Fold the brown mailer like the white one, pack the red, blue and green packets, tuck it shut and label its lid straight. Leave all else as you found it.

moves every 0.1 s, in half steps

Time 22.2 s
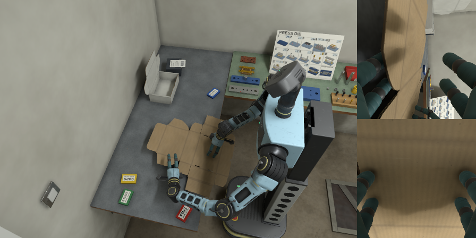C553 R528863465470595507476500403098t519443632i519558631m481558631r481441631e603826507 L469852438491517598508402518060t519538631i519462631m481461631r481538631e536810352

R449480513506500525500t499499500 L506500506503500507500e509512512
R456492510505500522500t499499499 L508498498507500516500m500501500e513514510
R471502508503500518500 L512498496510502525500
R485510505502500513500m500500501 L518498494517502534500
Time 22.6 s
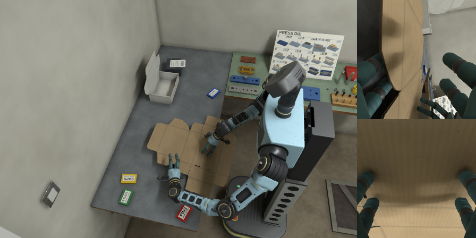C553 R520862467460591510476500403099t518443631i519558631m481558630r481442632e601825509 L470852437490514599516402515060t519538631i519462631m481462631r481538631e538812354

R494514501503500511500 L520494494518502539500
R500516500503500511500 L526490492518504544500
R502518501503500511500 L529480492516504547500
R502522501504500509500i500501500 L530474493513506548500i500502500e527518498
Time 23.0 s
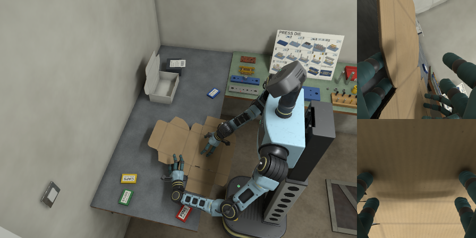C553 R520863467454588511476499403099t518442631i519557631m481558631r481442632e603825509 L474850436490500600543410504062t519538631i519459631m481460631r481538631e542815356

R502522501504500509500t501500501 L533470492508508547500i500503500
R501522503504500509500 L536470492506508548500i500504500
R501522503504498512500 L537470493504510547500i500505500m500504500
R501520503504498512500 L539472491503510549500
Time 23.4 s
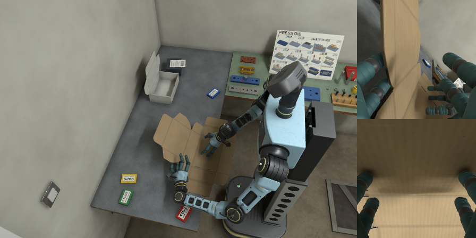C553 R520863466449585512476499403099t518441631i519557631m481558631r481442632e605825510 L480846435495495600563423500062t519538631i519460631m481459631r481538631e547817353

R502520504504500512500i500502500 L540476492501510548500i500505500m500506500
R502520504504500512500t502502501i500503500 L540478492501510548500
R501520503504500512500 L540482492499510547500i500505499m500506499
R501520503504498512500 L542484493498510548500m500506499
